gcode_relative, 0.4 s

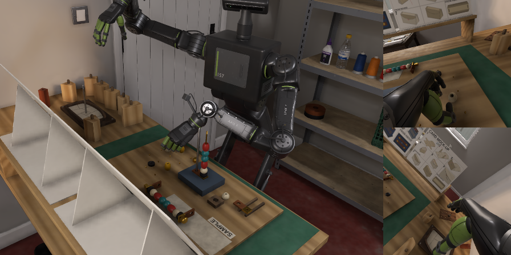R 417 -365 402, 0 0 -100, 100 0 0, 96, tips 15 -12 123, 21 106 124, 4 106 125, -13 107 122, -28 104 102. L 432 -50 41, -3 -44 -90, -100 8 -1, 23, tips 16 -20 106, 16 -73 108, 7 -44 74, -10 -40 66, -22 -39 59. Base. Camera 1345 712 817, -70 -51 -50, -61 79 5

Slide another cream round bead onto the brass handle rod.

T1 G91 G1 X-0.1 Y0.4 Z0.2
T2 G91 G1 X-0.6 Y-2.8 Z-3.1 A0.0 B0.0 C0.0 S23.6
